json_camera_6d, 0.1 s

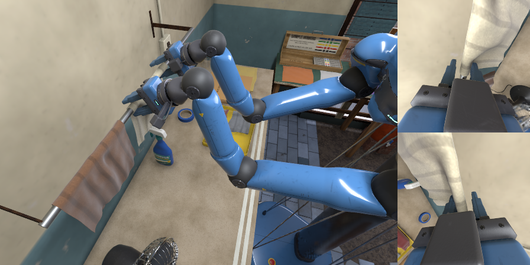R -141 -222 736, -82 16 55, -49 -67 -55, 37. L -187 -77 601, -83 15 54, 48 68 55, 36. Base. Camera 1845, -1 -66 -75
{"right": {"position": [-0.141, -0.222, 0.736], "rotation": [-0.283, 0.722, -0.632, -0.492, -0.675, -0.550], "gripper": 0.037}, "left": {"position": [-0.187, -0.077, 0.601], "rotation": [0.284, -0.718, 0.636, 0.484, 0.680, 0.551], "gripper": 0.036}, "base": [0.000, 0.000, 0.000]}

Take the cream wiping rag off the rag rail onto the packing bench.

{"right": {"position": [-0.144, -0.224, 0.735], "rotation": [-0.282, 0.723, -0.631, -0.487, -0.674, -0.555], "gripper": 0.036}, "left": {"position": [-0.189, -0.078, 0.600], "rotation": [0.284, -0.718, 0.636, 0.484, 0.680, 0.551], "gripper": 0.036}, "base": [0.000, 0.000, 0.000]}
